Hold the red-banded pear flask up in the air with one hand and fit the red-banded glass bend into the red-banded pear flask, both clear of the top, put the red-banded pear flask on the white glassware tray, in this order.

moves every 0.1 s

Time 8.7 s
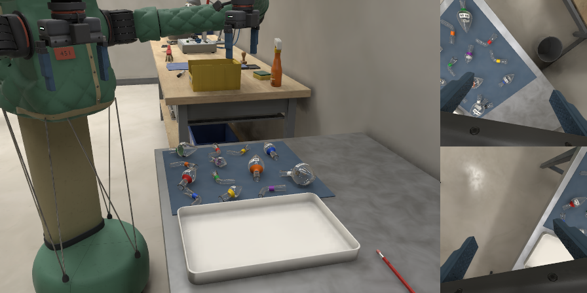C523 R427544439500600500566500575110e303506415 L517545537500600500566500575110e531519659

R499499501500500500460 L499499501500500500460
R501501502500502500460 L499501500500501500460
R505504505500504499460 L498504499500502500460
R511510509501508498460 L496509497500503500460
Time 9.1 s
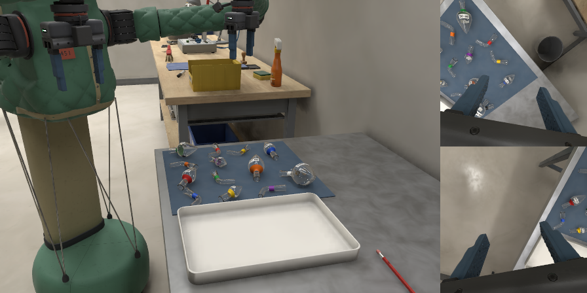C523 R428546440501600500569499572063e304506415 L517547537500600500567500574060e531520659

R518517512501513497473 L494514495501505500460
R522521515501517496500 L492520492501507500477
R524523516501518496500 L491525490501508500500
R524523516502518496500e524506498 L490528489501509501500
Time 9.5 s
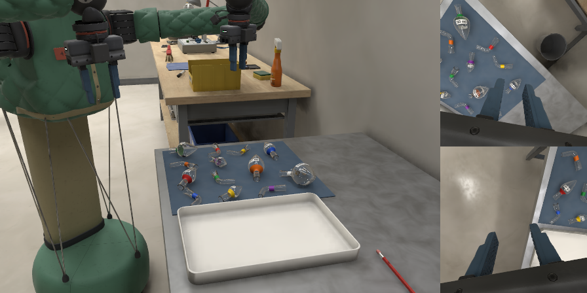C523 R438556446506600501584495553047e311508414 L514557533500600502575499566028e532524655

R524522516503517495500e525506499 L489528489501510501500
R524522517503518495500 L489529489500510500500
R523523517503518496500 L489528489500510500500e502511484
R523523517503518496500 L489529489501510501500
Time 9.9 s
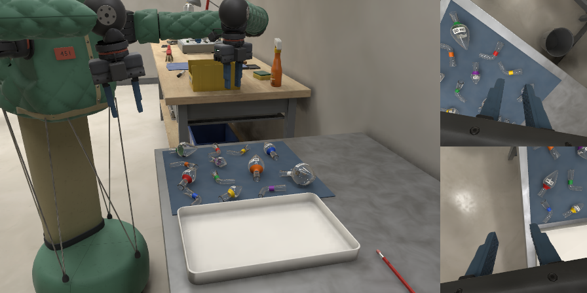C523 R447564452511599503594488532047e320510413 L510568528499600503583499556028e532529650

R524523517503518496500 L489529489501510501500
R524523516503517496500 L490529489501509500500
R524523516504518496500 L489529489501510500500
R524523516504518496500 L489530489500510501500
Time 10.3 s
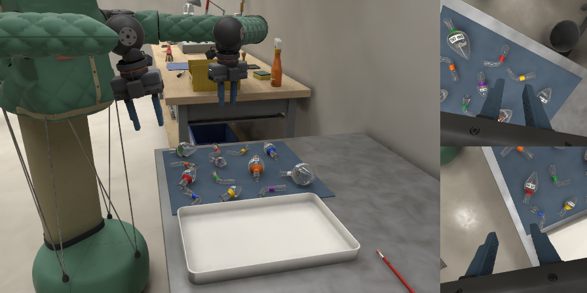C523 R458575459517598504598482506047e329515413 L506581523499600505590499543028e533534644

R524523516504518496500e525512501 L490530490500509501500
R524525517505518496500e527514502 L491530491501508500500
R523526516505517496500e525516502 L493529493501506500500
R523530516505516496500 L494526494500505501500
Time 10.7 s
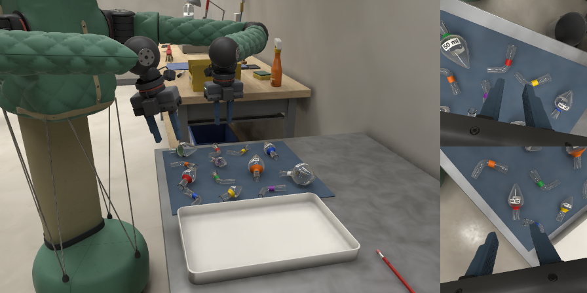C523 R468586465524597505595478479047e339519414 L503594519499600506594499533028e533540638

R523535516505516496500 L494523495500505501500e499512488
R518532513505514497500 L496516496e499508489
R512523509503510498500 L497510498500502500500e499507491
R506511505501505499500 L498505500e499506493
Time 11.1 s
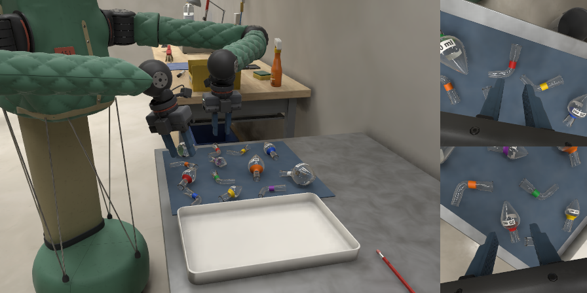C523 R477600470528596506588477458047e347527415 L501603517498600507596500528028e533544636

Le500502496
R499499501500500499500
hold
hold
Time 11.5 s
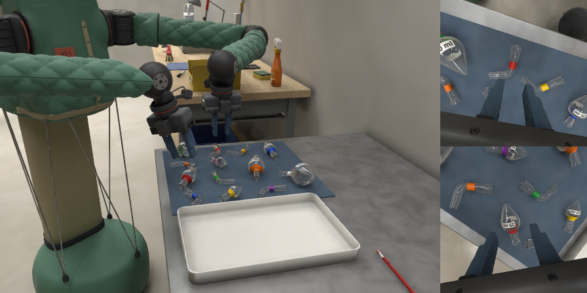C523 R477601471529595506587476458047e347528415 L501603517498600507596500528028e533543636

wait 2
R499497501 L498498500
L498497501
L498497501
hold
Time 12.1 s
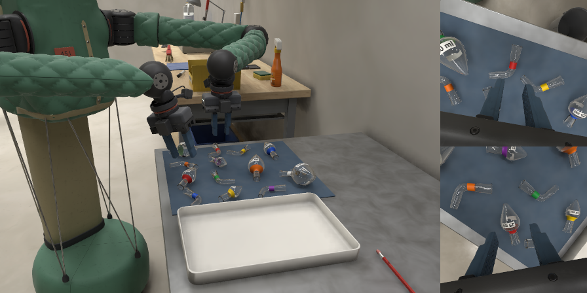C523 R477600471529595506587476458047e347527415 L501603517498600507596500528028e533543636

hold
R499506500 L498506502
R499514500 L496514505
R500524500 L495523508500499499500
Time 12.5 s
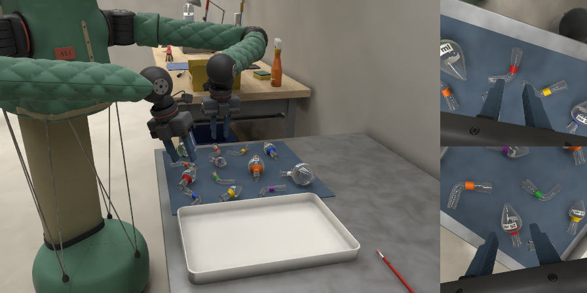C523 R477604471529595506587476458047e348529415 L500607518498600507596500528028e532545637

R502528500501500500500 L495528509499498499500
R503527500 L496527507
R504521501 L497522504
R503515502 L498515502
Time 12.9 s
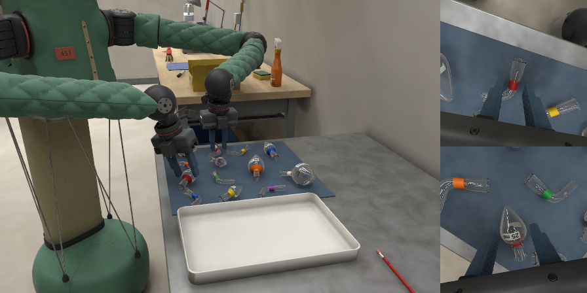C523 R479615471529595507588477458047e350536415 L499618521498600506596500529028e532550639

R502510501 L499510501
Re507503502 L499504501
hold
hold
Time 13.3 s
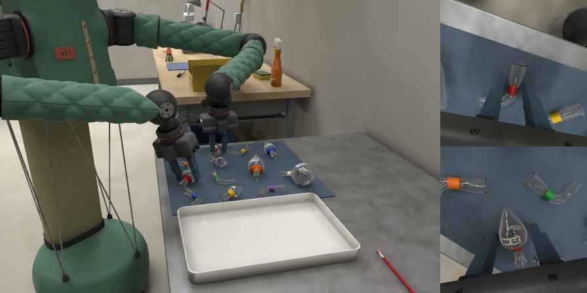C523 R480617471529595507587477458047e351536416 L499620521499600506596500529028e532552639

R499499501500500500460 L499499500500500500472
R499499500500500500460
R499499500500500500460
R499498500500500500461
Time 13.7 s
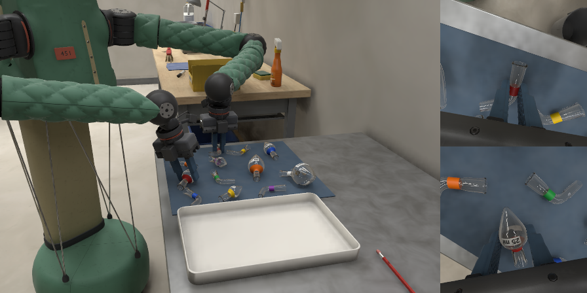C523 R480617471529595507587477458036e351536416 L499620521498600506596500529013e532552639

R499498501
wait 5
R498492500 L499492500
R498484500 L498483500
R497472500500500499500 L498471500500500501500e502487497
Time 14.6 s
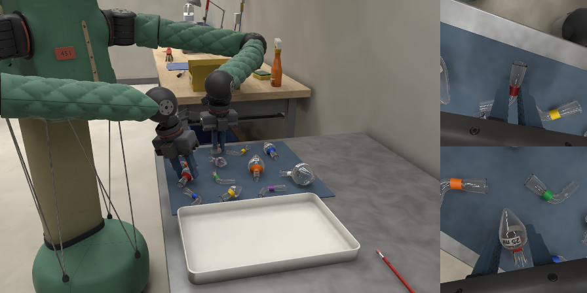C523 R479615471529595507588477458035e351535416 L499617521498600506596500529013e532551639

R497463500501501499500 L497462499499499502500
R497456501504504497500 L494455496496496504500
R499453503507507495500e489490498 L490454493494494507500e500497500
R500453504510509493500e485492497 L487455491492493510500e500495502
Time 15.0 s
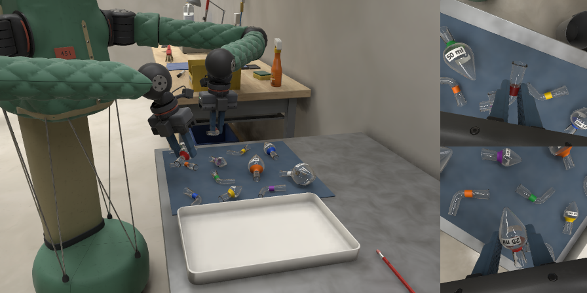C523 R479600471532594510585476453035e346529415 L497603520494600502594505533012e532545641

R500454504511511492500 L485457490491492512500e500496504
R499456504513511492500 L484461490490491513500e500498507
R497458503514511492500 L483467490490491513500
R496460502514511492500 L483470490491491514500
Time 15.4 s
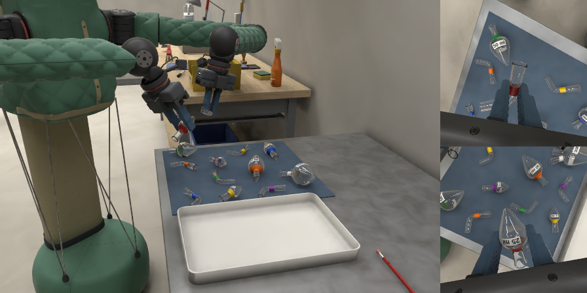C523 R479580473546586520572477435035e336527413 L491584515476596485586528543012e532543645

R495459502514511492500 L483470490491491515500
R495460502514510493500 L483471490491491515500
R495459502515509494500e483502498 L483470490491491515500
R495459503516509494500e485500499 L483470491492492515500
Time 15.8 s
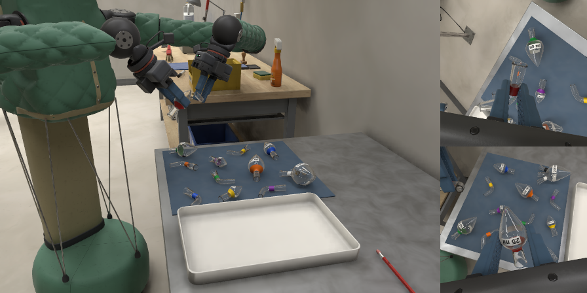C523 R477565473557577528560484422035e327527412 L484574511461588472574548548012e532546649

R495460503516508494500e486503499 L484469491492492515500
R494460502516508494500e485506499 L483470491492492516500
R495459502516508494500e486504499 L484469491493493517500
R494460502517507495500e489503500 L484470491493493517500
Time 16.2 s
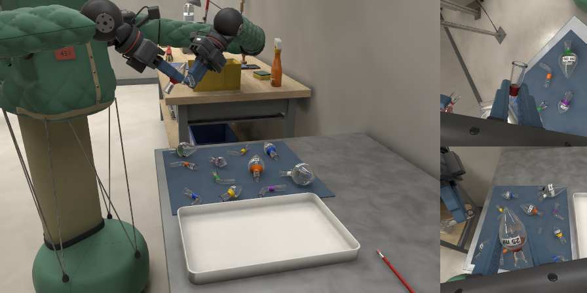C523 R475548474567564537549499413035e319527412 L478561507447573457555568549012e531549651

R494460502517506495500 L484469491493493517500
R494460502517506495500 L484469492493494517500e498511497
R494460503517506496500 L485468492494495517500
R494459503518505496500 L485468492494495517500
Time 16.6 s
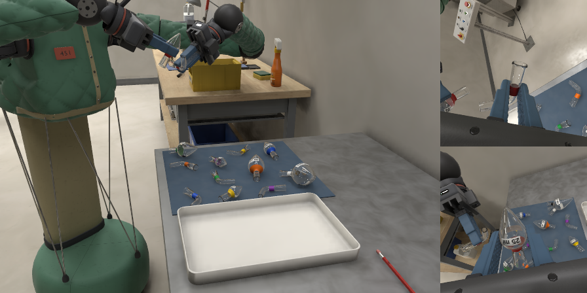C523 R473529474576547545540520411035e313526412 L471546502435552445528584546012e531552652

R495460502518505496500 L484470491494495517500
R496461502518504496500 L485471489494496517500
R499465504518503496500 L485474486495497516500
R505476508516502497500 L485480482496497513500e499513479
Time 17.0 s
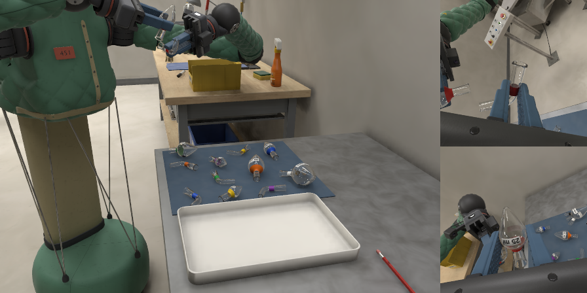C523 R471516475580533550537539415035e310528412 L465536498429533438507591541012e530558648

R511486511514502497500 L486485480496498510500
R512494511510501498500 L490489484497499507500
R509498508506501499500 L493493489498499504500
R505499506
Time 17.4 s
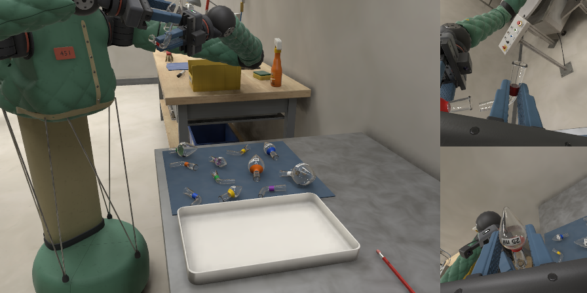C523 R476511478582521553536553423035e314530412 L461530490427520435493593536013e530561641

L497498500
hold
hold
hold
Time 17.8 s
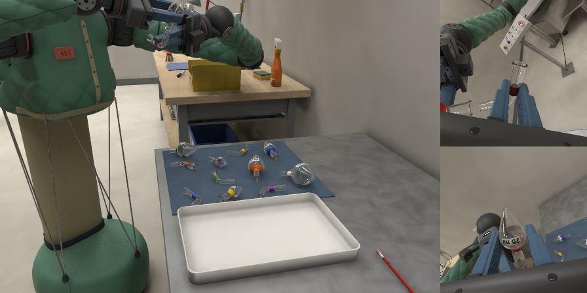C523 R476511479583520553536553423035e314530412 L460530489427520434493593536013e530561640

hold
L500499502
R500498503
R500498503 L500498502
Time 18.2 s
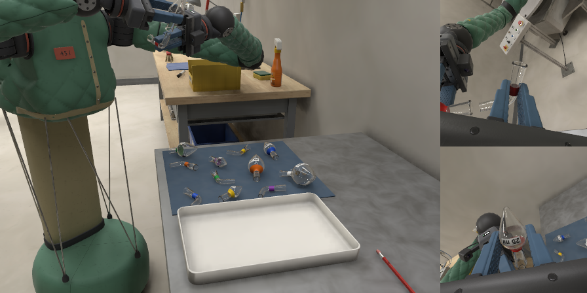C523 R476511479582520553536553423035e315530412 L460530490427520435493593536013e530561641

hold
hold
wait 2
L500497500
L500496499499500499500
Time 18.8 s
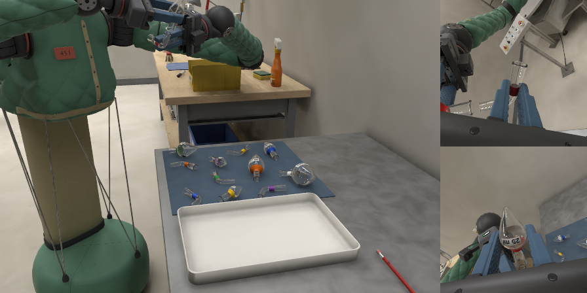C523 R477511479582520553536553423035e315530412 L460530489427520435493593536013e530561640

L500495499
L500495499499499499500
L501494500499499500500
L501494500
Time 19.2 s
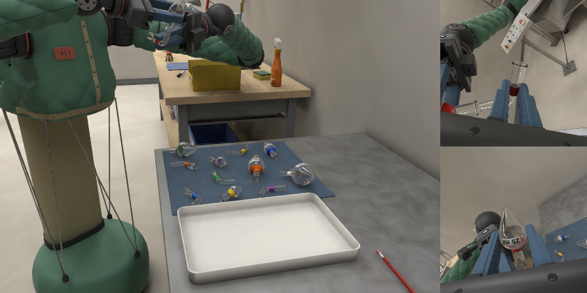C523 R477511479582520553536553423035e315530412 L461528488428520434494594535013e530560640

L502494499
L502494499
L502494499
L502494499
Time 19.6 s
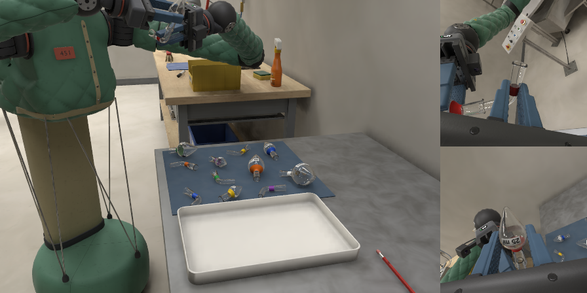C523 R477511479582520553536553423035e315530412 L462527488428519434493594535013e530559639

L502494499
L501494499
L501494500
L501495500
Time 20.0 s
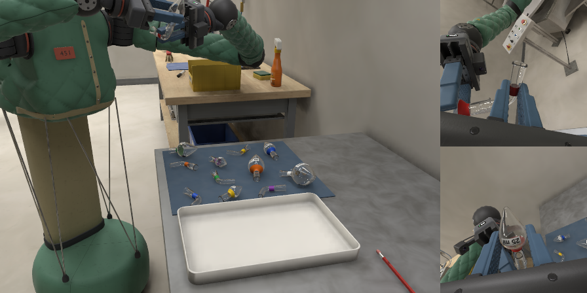C523 R477511479582520553536553423035e315530412 L463525487428519434493594535013e530559638

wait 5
L499498502
hold
hold
L499498501
hold
L499497501
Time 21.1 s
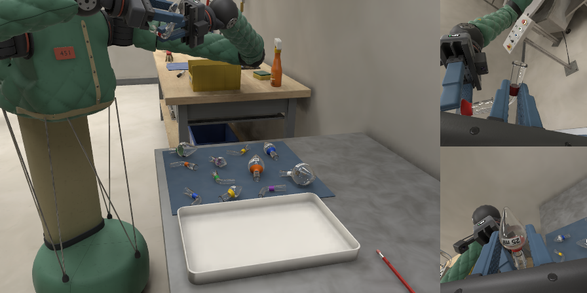C523 R477511479582520553536553423035e315530412 L463524487428519434493594535013e530558637

L501494500
L503491498
L504489497
L505488497
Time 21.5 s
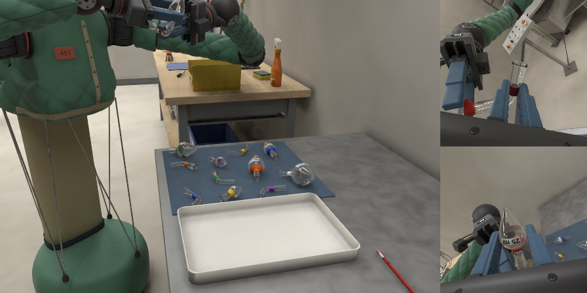C523 R477510478583519552536553423035e315530412 L464522486427520434494593536013e531557636

L505487497
L505488498e500498493
L505489498
hold
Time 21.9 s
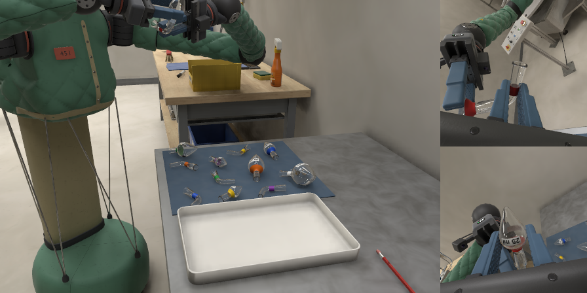C523 R477509478584518552536553423035e315529412 L464521485427521435494593537013e531556635

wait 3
L502495501
L500499503
L499501503
L499502503
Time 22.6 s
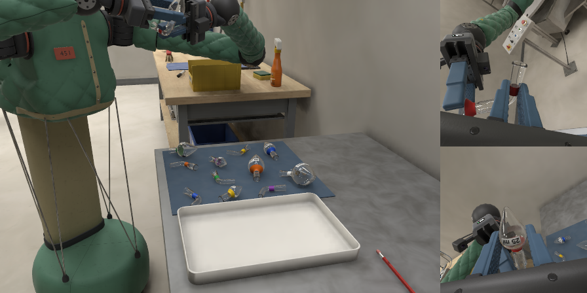C523 R477510478583519552536553423035e315530412 L464522486427520434494593536013e531557636

L499501503
L499501503
hold
hold
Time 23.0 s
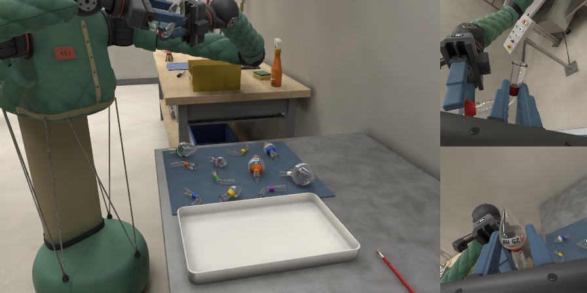C523 R477511479582520553536553423035e315530412 L463523486428519434493593535013e531558637

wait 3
L499498501500500499514
hold
hold
L499499502
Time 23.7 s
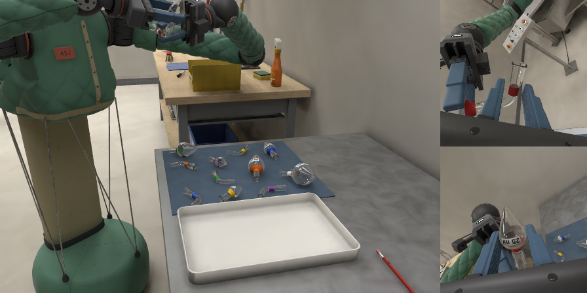C523 R477511479582520553536553423035e315530412 L463523486428520434494593535027e531557637

L502498504
L507497508
L514495515
L521493521e499504517
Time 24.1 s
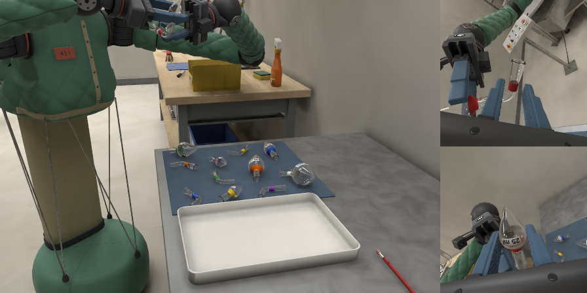C523 R477511479582520553536553423035e315530412 L465523488428520434494593535027e531558640

L522492522e499503518
L517494518e499503514
L510496511
L504498505
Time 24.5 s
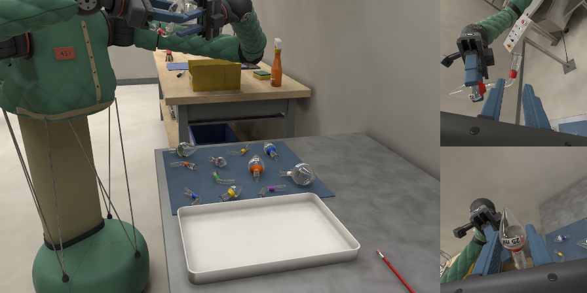C523 R477511479582520553536553423035e315530412 L473520496428520434494594535027e530557648

hold
hold
hold
R503504497498500501500
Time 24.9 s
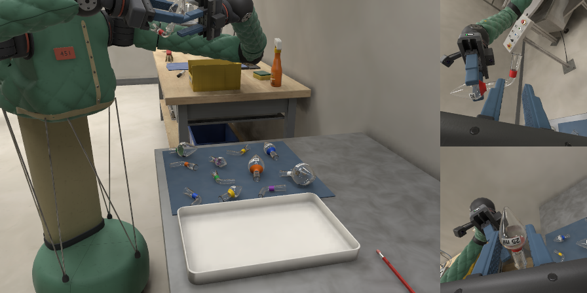C523 R477511479582520553536553423035e315530412 L474520496428520434494594535027e530557648

R508512490496501503500 L499498501
R516523482493501507500
R522532474489502510500e522494500 Le500503496
R526537470487502511500e527492501
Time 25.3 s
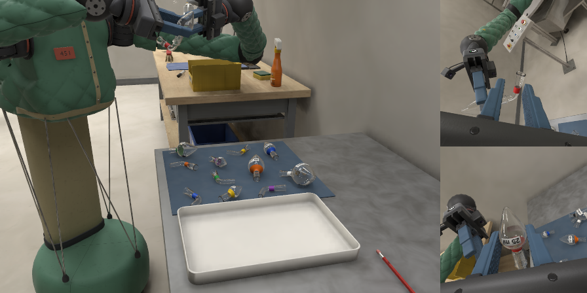C523 R482518473581530550532549419035e320529412 L474520496428520434494594535027e530557648

R526538469487502511500e530492502
R526538468487502512500e531495502
R526538467486502513500e534493503
R525537467486502513500
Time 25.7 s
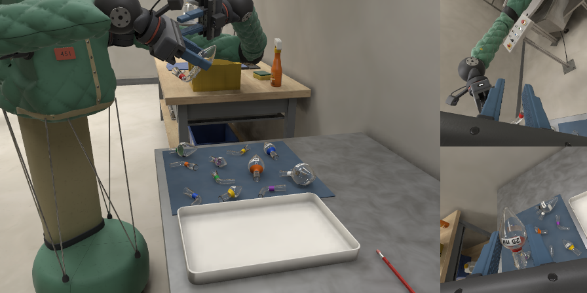C523 R495537457574554540522536409035e331525412 L474520496428520434494594535027e530557648

R524538468487501512500
R525538467487501512500
R526538467487501512500
R525536467487501513500
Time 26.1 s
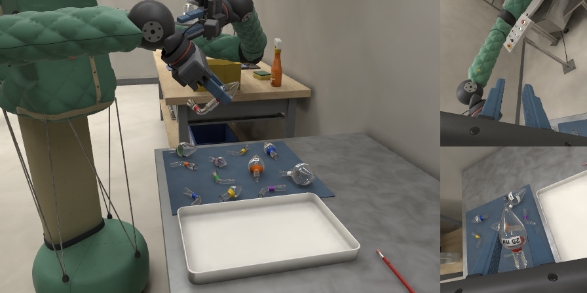C523 R506554443563573527516522404035e345523415 L474520496428520434494594535027e530557648

R524536467487500513500
R524535468487500512500e551496515
R524537467487500513500
R524536467487500513500
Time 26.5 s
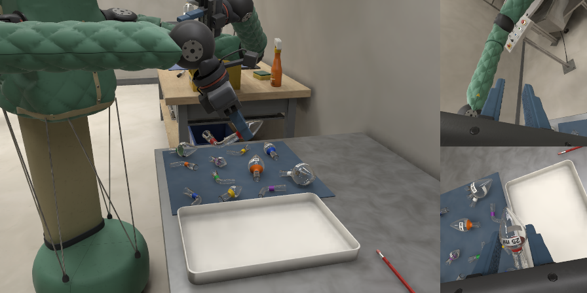C523 R515568431550585515514510401035e362520420 L474520496428520434494594535027e530557648

R524536467488500513500
R522538469489500512500
R519539474491500510500
R515542478492500508500
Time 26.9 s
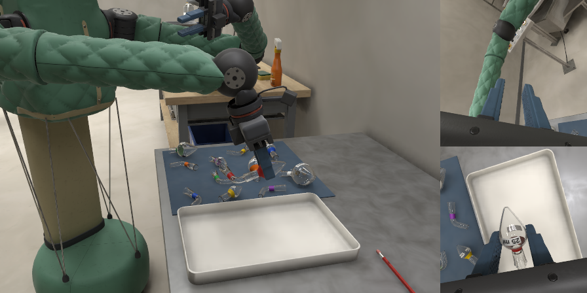C523 R525585417533594501514497401035e382523428 L474520496428520434494594535027e530557648

R512542482494500506500
R510543484495500505500
R509541487496500504500
R506534492497500502500
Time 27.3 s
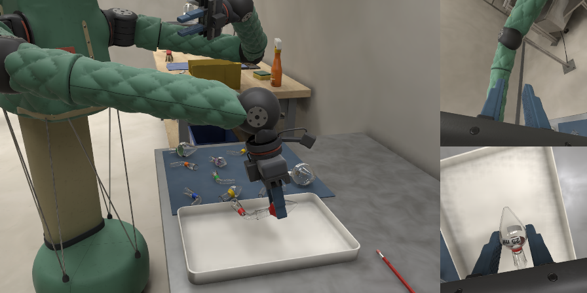C523 R531606409523597494515490402035e394532435 L474520496428520434494594535027e530557648

R502526496498500501500
R499517498
R498509500
R498502500
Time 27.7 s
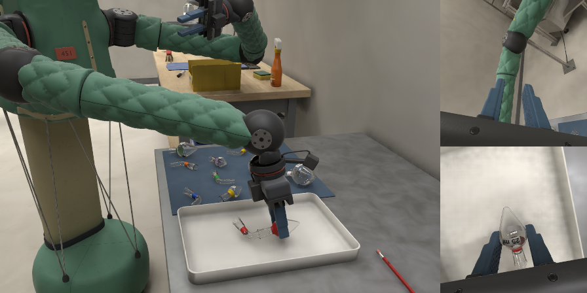C523 R532614407522597492515488402035e397536437 L474520496428520434494594535027e530557648

hold
hold
hold
R499499500
R499500500
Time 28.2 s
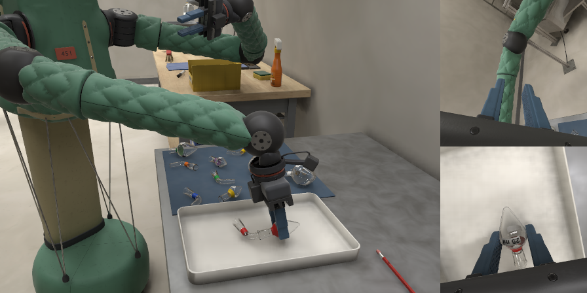C523 R533615407522597492515488402035e397537437 L474520496428520434494594535027e530557648

R498501501
R498501501
R498502500
R498502500
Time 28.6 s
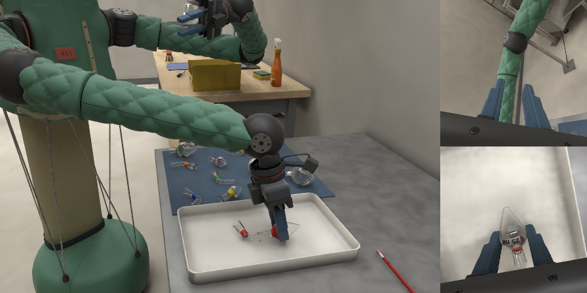C523 R533616407522597492515488402035e397537437 L474520496428520434494594535027e530557648

R498502500
R498502500
R498502501
R498498501
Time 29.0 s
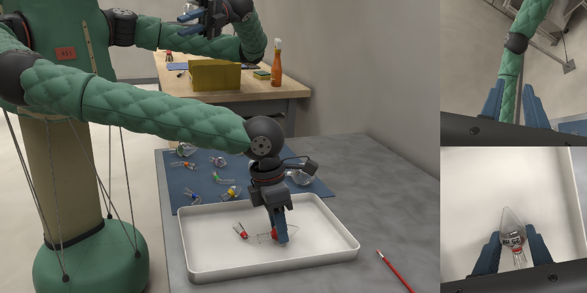C523 R532617407522597492515488402035e397538438 L474520497428520434494594535027e530557648

hold
hold
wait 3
R499498500500500500510
hold
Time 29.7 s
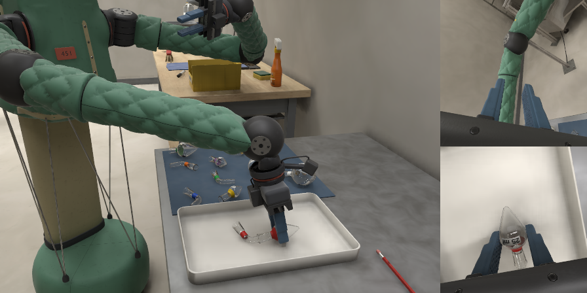C523 R533617407522597492515488402035e397538438 L474520496428520434494594535027e530557648

hold
hold
R498496500500500500512
R498491500
